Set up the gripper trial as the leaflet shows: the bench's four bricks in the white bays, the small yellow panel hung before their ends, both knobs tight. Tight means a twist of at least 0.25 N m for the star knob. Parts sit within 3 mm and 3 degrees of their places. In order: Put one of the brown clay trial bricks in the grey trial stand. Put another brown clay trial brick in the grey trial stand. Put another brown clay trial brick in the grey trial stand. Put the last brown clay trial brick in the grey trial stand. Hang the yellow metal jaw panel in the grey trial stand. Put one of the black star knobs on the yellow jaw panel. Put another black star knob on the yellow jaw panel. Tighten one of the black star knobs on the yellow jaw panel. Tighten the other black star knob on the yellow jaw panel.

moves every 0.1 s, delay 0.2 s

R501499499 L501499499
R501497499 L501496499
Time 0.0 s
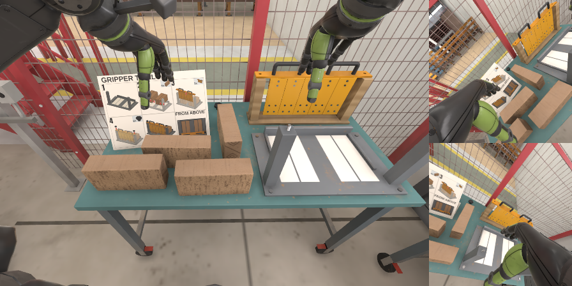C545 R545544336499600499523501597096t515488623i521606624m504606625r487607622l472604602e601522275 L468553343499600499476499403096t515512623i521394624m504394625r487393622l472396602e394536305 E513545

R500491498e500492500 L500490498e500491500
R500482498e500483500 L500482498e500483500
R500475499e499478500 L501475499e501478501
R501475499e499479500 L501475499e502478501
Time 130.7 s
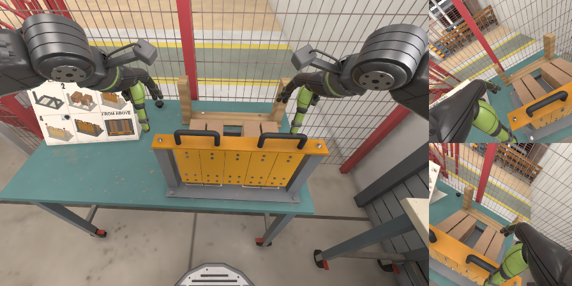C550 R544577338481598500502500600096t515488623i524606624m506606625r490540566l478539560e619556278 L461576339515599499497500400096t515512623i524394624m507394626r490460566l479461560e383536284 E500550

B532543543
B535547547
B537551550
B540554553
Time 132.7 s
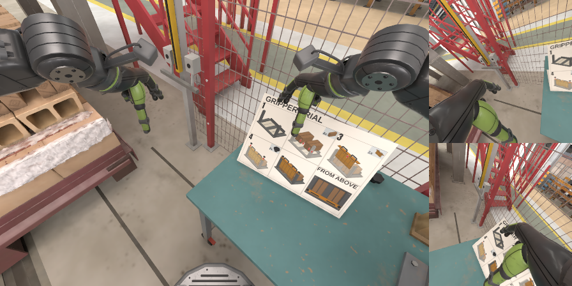C550 R545577337481598500502500600096t515488623i524606624m506606625r490540566l478539560e620556276 L461576338516599499497500400096t515512623i524394624m507394626r490460566l479461560e384536283 E500550

B505506507
hold
hold
hold
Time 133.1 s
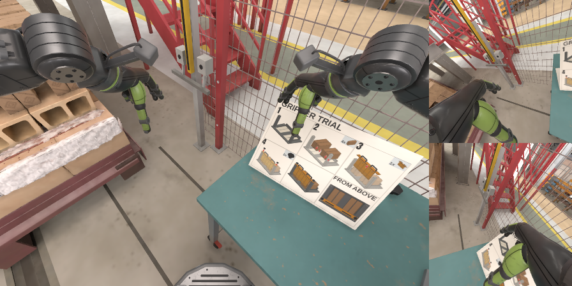C550 R545577337481598500502500600096t515488623i524606624m506606625r490540566l478539560e619556278 L462576338516599499497500400096t515512623i524394624m507394626r490460566l479461560e383536283 E500550

hold
R498499500
hold
hold
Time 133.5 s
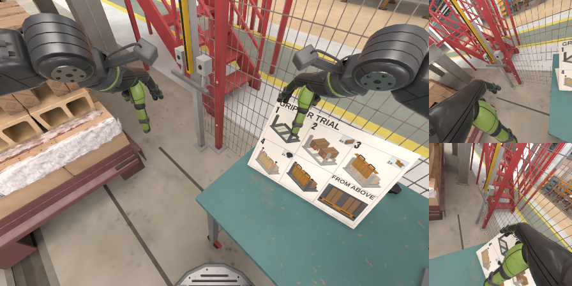C550 R544577338481598500502500600096t515488623i524606624m506606625r490540566l478539560e618556279 L461576338516599499497500400096t515512623i524394624m507394626r490460566l479461560e381536284 E500550

hold
hold
hold
R513499498500500499500t500511501i500484501m500487500
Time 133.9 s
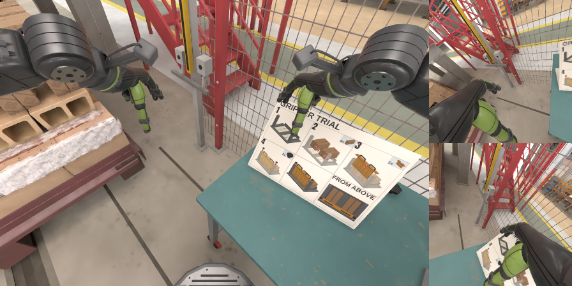C550 R544577337481598500502500600096t515488623i524606624m506606625r490540566l478539560e618556279 L461576338516599499497500400096t515512623i524394624m507394626r490460566l479461560e382536284 E500550

R528498497
R541498496500501498500t500513500i500486500m500487500
R550498496500501497500t500512500m500489500
R554498496500501497500t500506500i500495500m500495500
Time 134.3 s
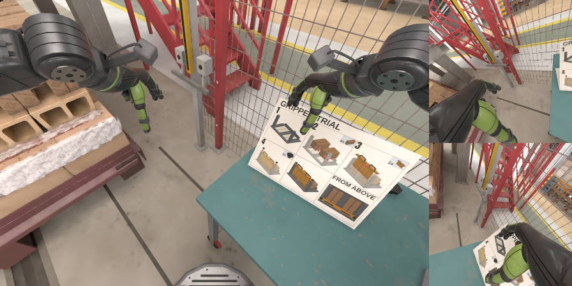C550 R552577337482598500503500600080t515498624i524591625m506595625r490540566l478539560e621556274 L461576338516599499497500400096t515512623i524394624m507394626r490460566l479461560e382536283 E500550

R553498496500501498500t500505500m500495500
R552498496500501497500t500506500i500495500m500499500r500500499
R552497495499501497500t500501500i500499500r501500500
R552497495499501497500t500500501m500499500r501500500
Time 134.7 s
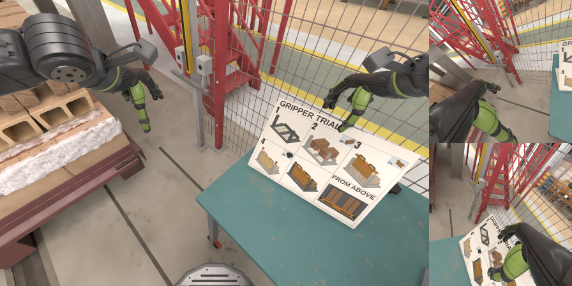C550 R575576336485599501504500600064t515507624i524585625m506586625r490540566l478539560e628554258 L461576338516599499497500400096t515512623i524394624m507394626r490460566l479461560e381536284 E500550

R551498496500501497500t500499500r500500501
R552498496500501497500r499500500
R552497496500501497500
R552498495500501497500
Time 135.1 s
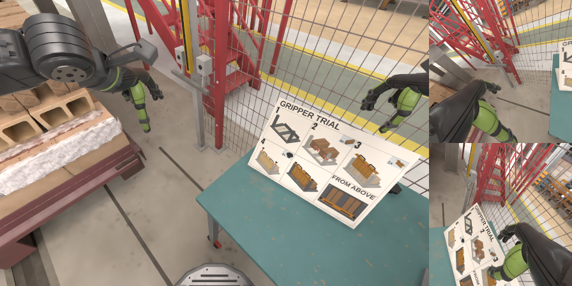C550 R598576334489599500505500600061t515508625i524584625m506585625r490540566l478539560e631551244 L461576338516599499497500400096t515512623i524394624m507394626r490460566l479461560e381536284 E500550

R551498495500501497500
R551497495500501497500
R551497496500501497500
R552498496499501497500
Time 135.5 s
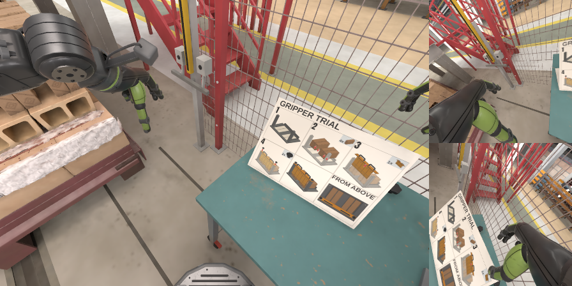C550 R621575332493600500507500600061t515509624i524585625m506585625r490540566l478539560e632549236 L461576338516599499497500400096t515512623i524394624m507394626r490460566l479461560e381536284 E500550

R551499495499501497500
R550503495500501497500
R549508495500501497500
R544519496500501497500
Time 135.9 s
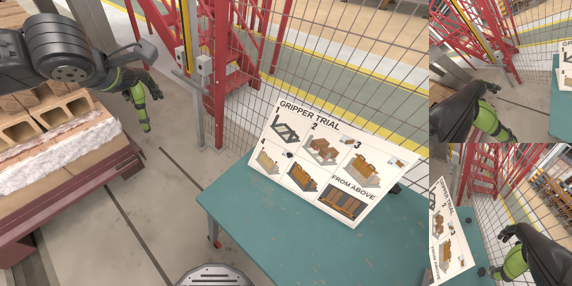C550 R645575331496600500508500600061t515509624i524585625m506585625r490540566l478539560e631549236 L461576338516599499497500400096t515512623i524394624m507394626r490460566l479461560e381536284 E500550

R537530496
R526539497500501498500
R516546497
R507550497500500499500
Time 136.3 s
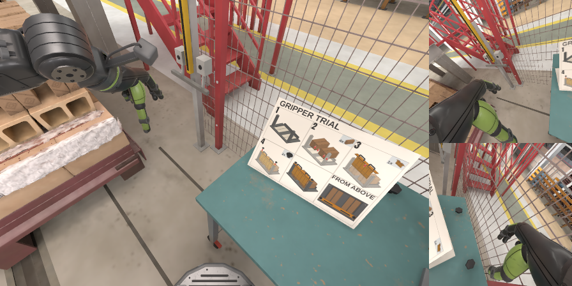C550 R663586329499600500509500600061t515509624i524585625m506585625r490540566l478539560e631550239 L461576338516599499497500400096t515512623i524394624m507394626r490460566l479461560e381536284 E500550

R502551498
R499551499
R498551499
R498551498
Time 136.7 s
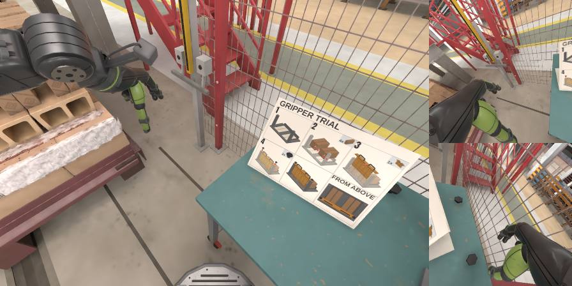C550 R667608329500600500510500600061t515509624i524585625m506585625r490540566l478539560e631552239 L461576338516599499497500400096t515512623i524394624m507394626r490460566l479461560e381536284 E500550

R498552498
R499551498500499500500e496516515
R499550498e495518519
R499540500
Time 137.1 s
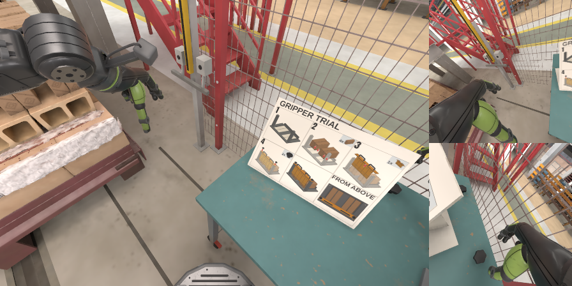C550 R666632329500600500510500599061t515509624i524585625m506585625r490540566l478539560e631557243 L461576338516599499497500400096t515512623i524394624m507394626r490460566l479461560e381536284 E500550

R498532499
R499517498
R499504498
hold
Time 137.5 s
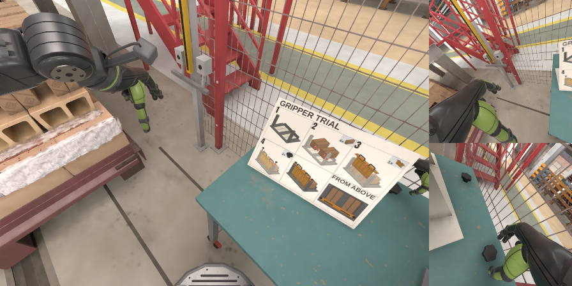C550 R666649329500600500510500600061t515509624i524585625m506585625r490540566l478539560e628566250 L461576338516599499497500400096t515512623i524394624m507394626r490460566l479461560e381536284 E500550

hold
hold
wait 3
R498498501
hold
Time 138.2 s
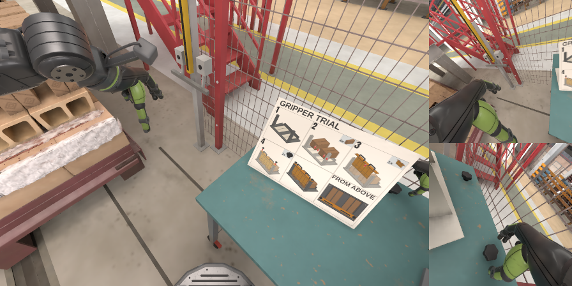C550 R666649329500600500510500600061t515509624i524585625m506585625r490540566l478539560e628566250 L461576338516599499497500400096t515512623i524394624m507394626r490460566l479461560e381536284 E500550

hold
hold
R499509503501503500500
R500518507501505500500
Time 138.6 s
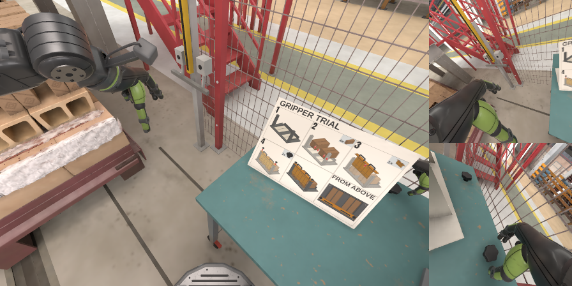C550 R666649330500600500510500600061t515509624i524585625m506585625r490540566l478539560e628566251 L461576338516599499497500400096t515512623i524394624m507394626r490460566l479461560e381536284 E500550

R500519506500504499500
R500515502
R500514499
R499513498500500500500
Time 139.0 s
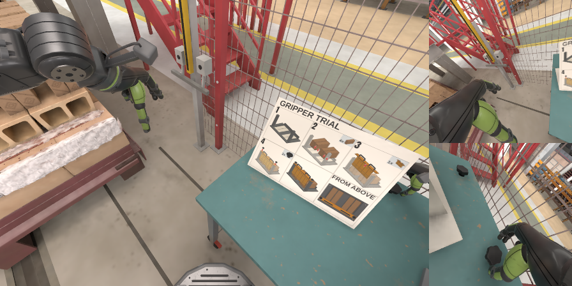C550 R667656332500600500515500599061t515509624i524585625m506585625r490540566l478539560e626571255 L461576338516599499497500400096t515512623i524394624m507394626r490460566l479461560e381536284 E500550

R499507498
hold
hold
hold
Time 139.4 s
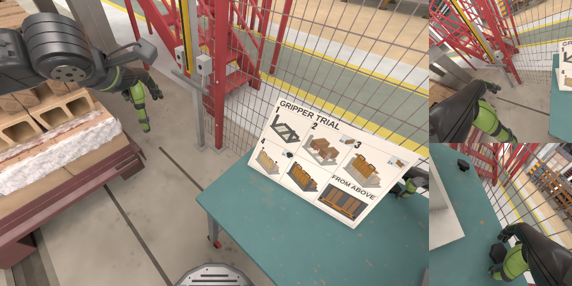C550 R667661332500600500515500599061t515509624i524585625m506585625r490540566l478539560e624575257 L461576338516599499497500400096t515512623i524394624m507394626r490460566l479461560e381536284 E500550

R499499499t500512500i500487500m500488500
hold
R499500500t500512500i500488500m500488500
R499500500t500504500m500495500
Rt500501500i499500500m500499500
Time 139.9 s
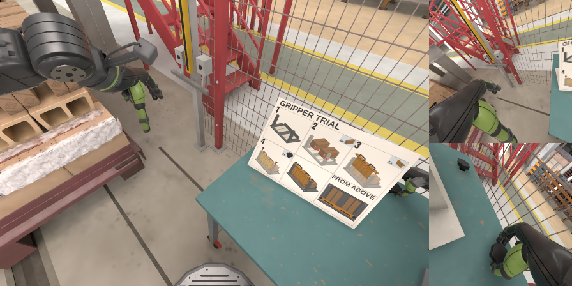C550 R667661332500600500515500599041t515518624i524573625m506575625r490540566l478539560e624576257 L461576338516599499497500400096t515512623i524394624m507394626r490460566l479461560e381536284 E500550

Rt500508499i499498500m500497499r500500498l501500498
R499500499t501515497i499495499m500494498r500500497
Rt501517497i499493499m500493498l501500497
Rt501518496i499491498m500491497r500500497
Rr500500497l501500497
R499499499r500500497
